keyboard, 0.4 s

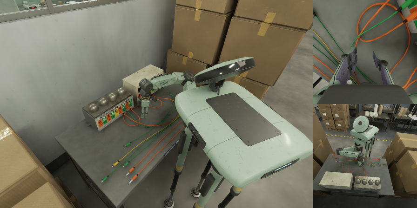R -70 852 853, -9 100 -1, -21 -1 98, 44. Base. Camera 952, 2 67 75, 100 -3 0

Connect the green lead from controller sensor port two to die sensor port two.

> a36 f1 s92 q14 l1
